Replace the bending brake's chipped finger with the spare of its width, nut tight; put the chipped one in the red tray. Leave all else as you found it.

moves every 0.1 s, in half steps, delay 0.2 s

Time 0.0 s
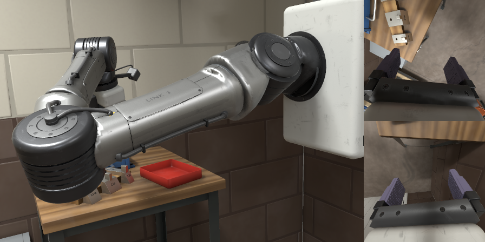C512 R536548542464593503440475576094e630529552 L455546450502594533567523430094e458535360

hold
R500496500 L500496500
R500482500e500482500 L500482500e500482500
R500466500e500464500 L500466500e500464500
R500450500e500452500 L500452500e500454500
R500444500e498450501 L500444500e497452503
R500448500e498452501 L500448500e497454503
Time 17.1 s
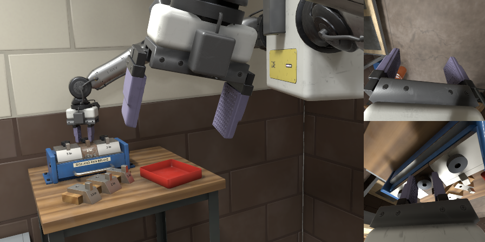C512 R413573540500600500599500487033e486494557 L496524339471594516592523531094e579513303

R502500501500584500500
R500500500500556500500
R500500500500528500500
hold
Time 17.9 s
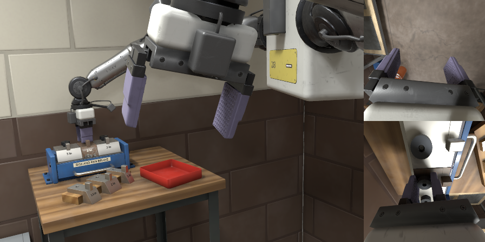C512 R413573540500600500556500417027e485492556 L497524339471594516592523531094e579513303

R500500500500456500500
R500500500500412500500
R500500500500390500500
R500500500500388500500
R500500500500388500500
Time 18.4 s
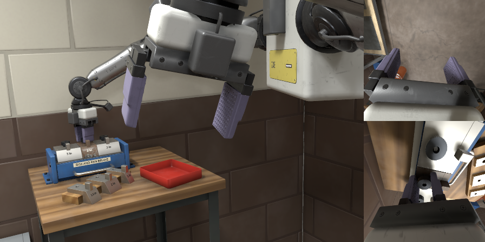C512 R413573540500600500584500445027e486492556 L496524339471594516592523531094e579513303

R500500500500388500500
R500500500500388500500
R502500499500388500500
R502500499500388500500e501500502
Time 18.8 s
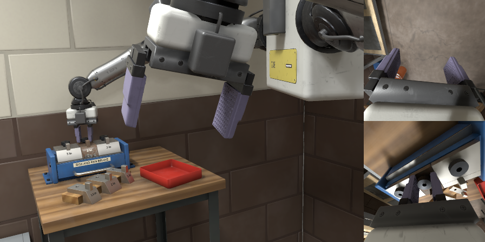C512 R413573540500600500598500521027e486495557 L496524339471594516592523531094e579513303

R502500499500388500500
R502500501500388500500
R502500501500388500500
R502500501500388500500
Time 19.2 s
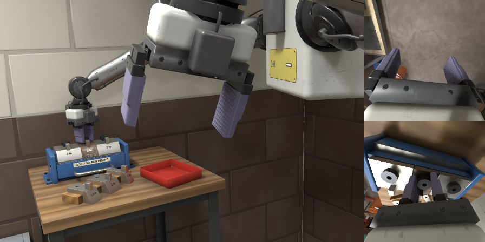C512 R413573540500600500553500585027e487495558 L496524339471594516592523531094e579512303

R504500501500388500500
R504498501501388498500
R504498501501388498500
R504498501501388498500
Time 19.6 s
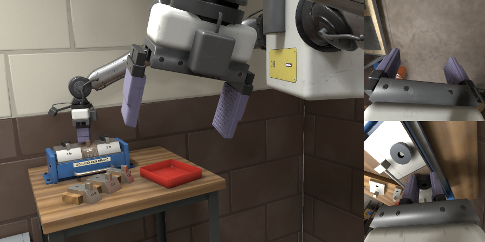C512 R413573540499600500477500597027e487497559 L496524339471594516592523531094e579512303

R504498501500388500500e499496502
R503498503500388500500
R501498502500388500500
R501498502500388500500
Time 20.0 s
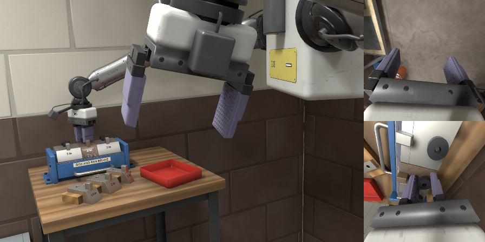C512 R413573539500600499414500552027e487498559 L496524339471594516592523531094e579512303

R501498502502388501500
R501498502502388501500
R501498502500388500500
R501498502500388500500
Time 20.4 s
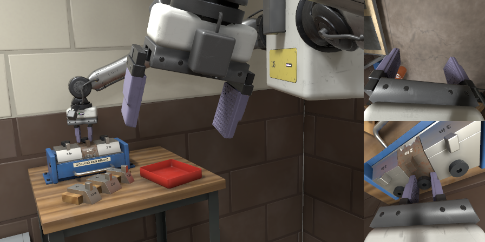C512 R413573539500600500403500475027e488499559 L496524339471594516592523531094e579512303

R501498502500388500500
R501498502500388500500
R499498502500392500510e500500500
R499498502500416500505
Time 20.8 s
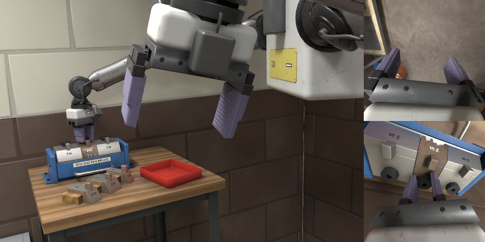C512 R413573539500600500450500413027e488500560 L496524339471594516592523531094e579512303

R499500502502450501500
R500500500500516500500
R501500498500574500500
R500500500500606500500
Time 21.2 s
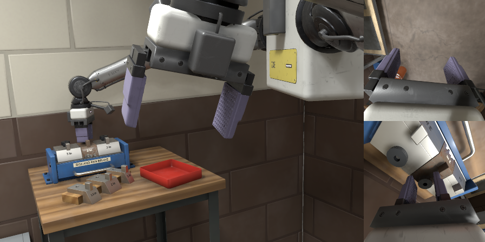C512 R413573540500600500497500400035e488500560 L496524339471594516592523531094e579513303

R500500500500612500500e497490497
R500500500500612500500
R500498500500612500500
R500500500500612500500
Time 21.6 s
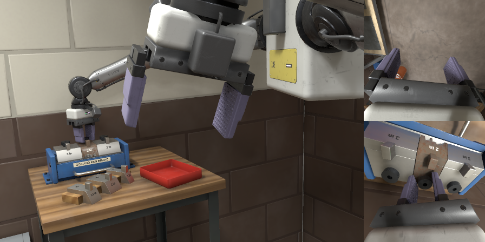C512 R413573540500600500431500427032e488500560 L496524339471594516592523531094e579512303

R500500500500612500500
R500500500500612500500
R500500500500612500500
R500500500500612500500
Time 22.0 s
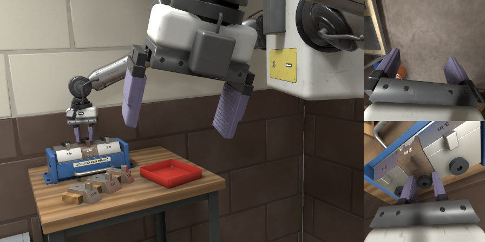C512 R413573540500600500400500498032e488499559 L496524339471594516592523531094e579512303

R500500500500612500500e499490498
R500500500500612500500
R500500500500612500500
R500500500500612500500
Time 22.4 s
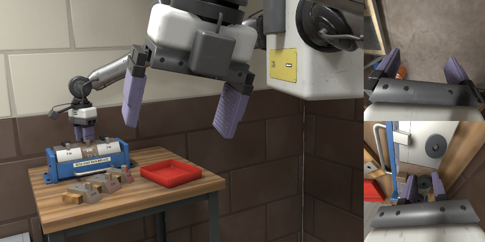C512 R413573540500600500429500570032e487498559 L496524339471594516592523531094e579512303

R500500500500612500500
R500500500500612500500
R500500500500612500500
R500500500500612500500e495488495
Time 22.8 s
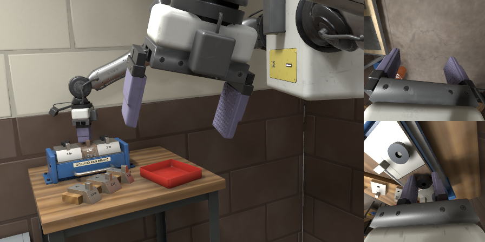C512 R413573540500600500500500600032e487497559 L496524339471594516592523531094e579512303

R500500500500612500500
R500498500500612500500
R500500500500612500500
R500500500500610500500
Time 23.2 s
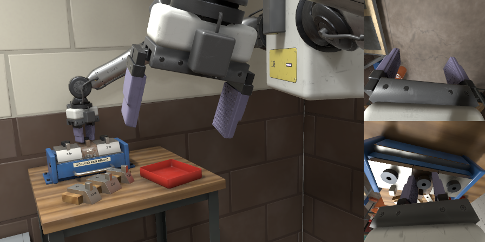C512 R413573540500600500572500569032e487495558 L496524339471594516592523531094e579512303

R500500500500610500500
R500500500500612500500
R501500498500612500500
R501500498500612500500
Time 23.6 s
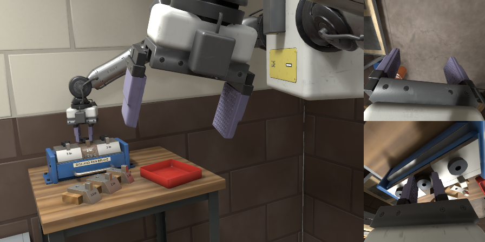C512 R413573540500600500600500498032e486494558 L496524339471594516592523531094e579512303

R500498500500606500491e494486492
R500500500500584500500
R500500500500556500500
R502502501500528500500
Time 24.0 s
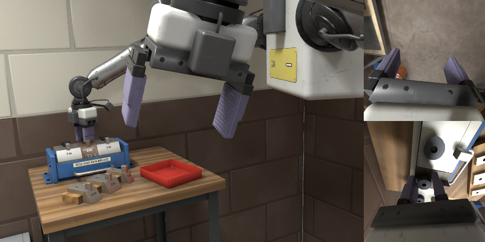C512 R413572540500600500571500429032e486492557 L497524339471594516592523531094e579512303

R500500500500510500500
hold
hold
hold
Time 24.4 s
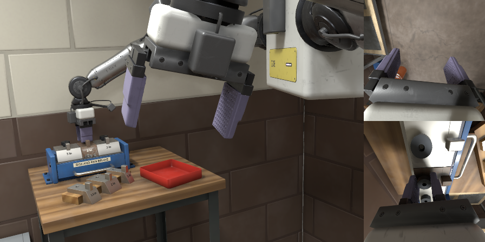C512 R413573540500600500556501417027e485491556 L496524339471594516592523531094e579512303

hold
R500500500500456500500
R500500500500412500500
R500500500501390498500
R502500501501388498500
R502500501500388500500
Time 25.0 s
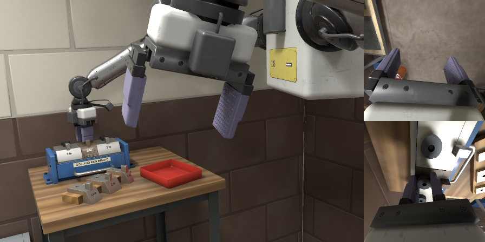C512 R413573540500600500578500437027e486492557 L496524339471594516592523531094e579512303

R502500501500388500500
R502500501500388500500
R502500501500388500500
R502500501501388498500
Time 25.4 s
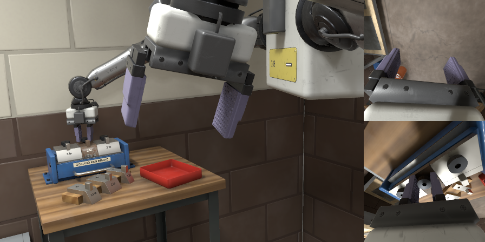C512 R413573540500600500599500512027e486494558 L496524339471594516592523531094e579512303

R502500501501388498500
R502500501500388500500e499502502
R502500501500388500500
R502500501500388500500
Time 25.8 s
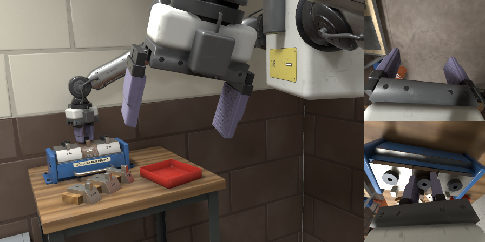C512 R413573540500600500561500579027e487496558 L496524339471594516592523531094e579512303

R502500501500388500500
R502500501500388500500
R502500501500388500500
R502500501500388500500
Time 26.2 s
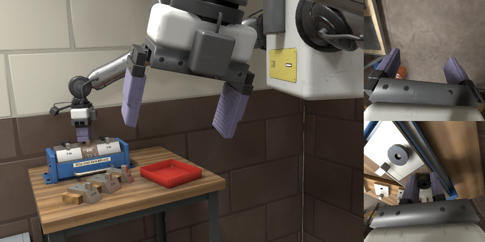C512 R413572540499600500486500599027e487497559 L496524339471594516592523531094e579512303

R502500501500388500500
R501500502500388500500e498500499
R501500502500390500500
R501500502502388501500
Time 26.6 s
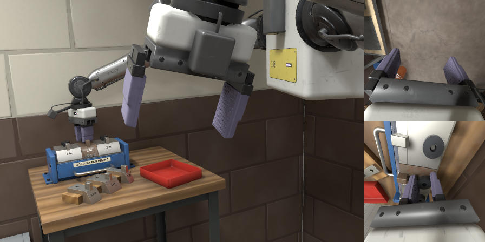C512 R413572539500600499419500559027e488499559 L496524339471594516592523531094e579512303

R501500502502388501500
R501500502500388500500
R501498502500388500500
R501498502500388500500
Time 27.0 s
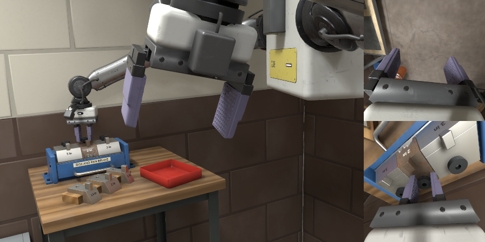C512 R413572539500600500401500484027e488499559 L496524339471594516592523531094e579512303

R501498502500388500500
R501498502500388500500
R501498502500394500510e498494499
R501500502500416500506
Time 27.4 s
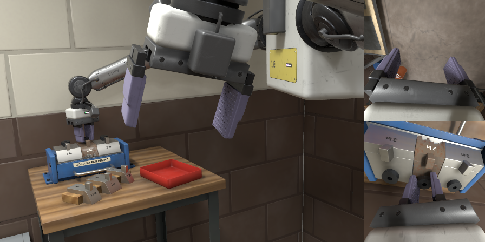C512 R413572540500600500442500418027e488500560 L496524339471594516592523531094e579512303

R499500502500450500500
R500500500500516500500
R500498500500576500500
R501498498500606500500
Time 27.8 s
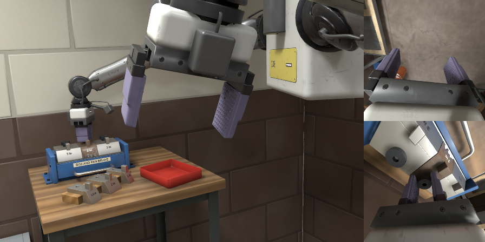C512 R413572540500600500497500400033e488500560 L496524339471594516592523531094e579512303

R500500500500612500500
R500500500500612500500
R500500500500612500500
R500500500500612500500
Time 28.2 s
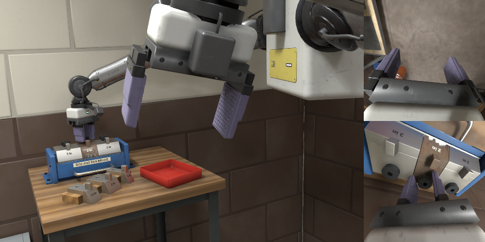C512 R413572540500600500439500421033e488500560 L496524339471594516592523531094e579512303

R500500500500612500500
R500500500500612500500e497490497
R500500500500612500500
R500500500500612500500
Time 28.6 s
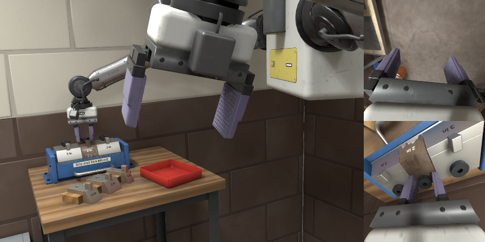C512 R413572540500600500401500489033e488499560 L496524339471594516592523531094e579512303

R500500500500610500500
R500500500500610500500
R500500500500612500500
R500500500500612500500
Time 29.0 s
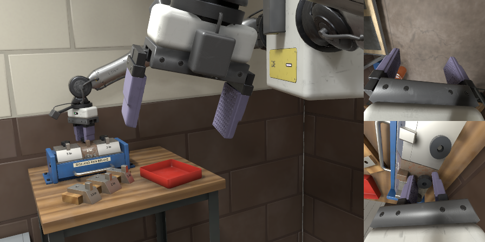C512 R413572540500600500422500563033e488498559 L497524339471594516592523531094e579512303

R500498500500612500500e497490497
R500498500500612500500
R500500500500612500500
R500502500500612500500
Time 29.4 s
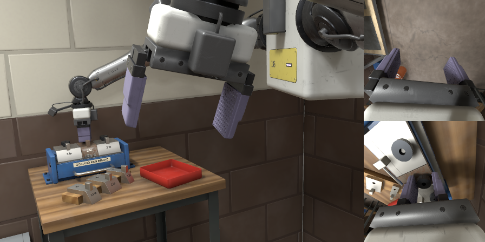C512 R413572540500600500490500600033e487497559 L497524339471594516592523531094e579512303

R501500498500612500500
R500498500500612500500
R500500500500612500500e497488495
R500500500500612500500
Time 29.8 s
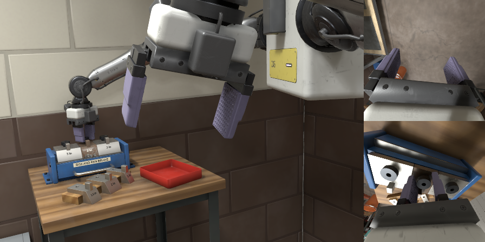C512 R413572540500600500565500576033e487496559 L496524339471594516592523531094e579512303

R500500500500612500500
R500500500500612500500
R500500500500612500500
R498500499500612500500
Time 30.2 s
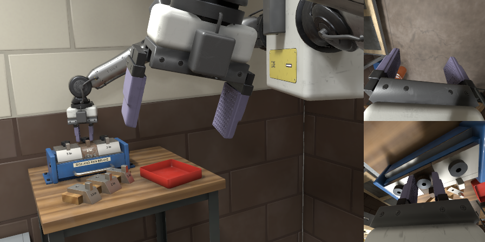C512 R413572540500600500600500507033e486494558 L496524339471594516592523531094e579512303

R500500500500606500490
R500500500498584499500
R500500500498556499500
R500500500500528500500
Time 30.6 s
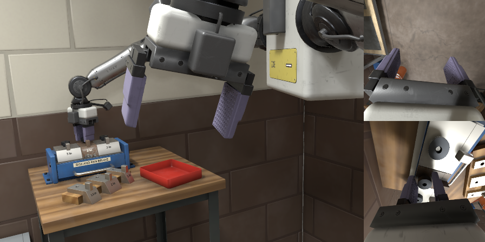C512 R413572540500600501576500435033e486493557 L496524339471594516592523531094e579512303

hold
hold
hold
hold
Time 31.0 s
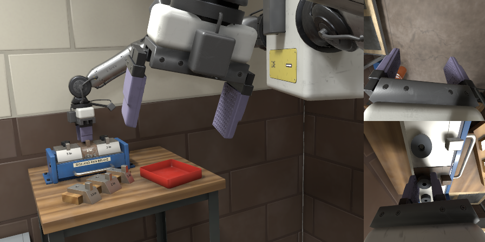C512 R413572540500600500556500417027e486492557 L496524339471594516592523531094e579512303

hold
R500500500500456500500e497496497
R500500500500412500500
R500500500500390500500
R500500500500388500500
R500500500500388500500
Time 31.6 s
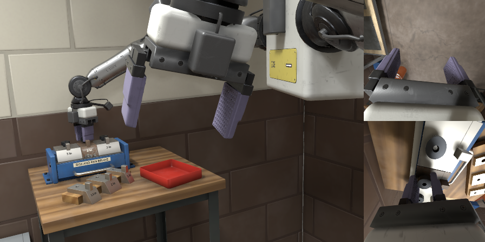C512 R413572540500600500584500445027e486492557 L496524339471594516592523531094e579512303

R500500500500388500500
R502500501500388500500
R502500501500388500500
R502500501500388500500
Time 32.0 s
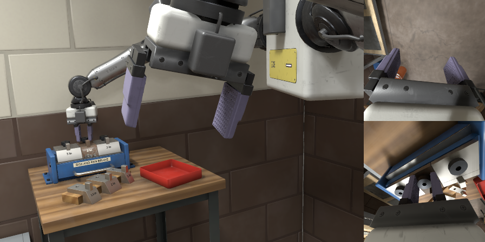C512 R413572540500600500598500522027e486494558 L496524339471594516592523531094e579512303

R502500501500388500500
R502500501500388500500
R502500501500388500500e503500503
R502500501500388500500
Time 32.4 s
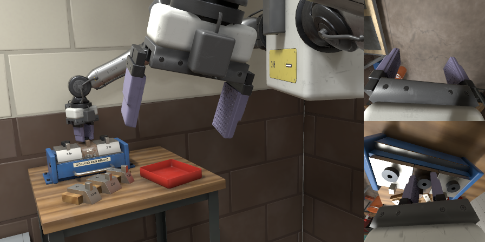C512 R413572540500600500553500585027e487496558 L496524339471594516592523531094e579512303

R502500501500388500500
R502500501500388500500
R502500501500388500500
R502500501500388500500
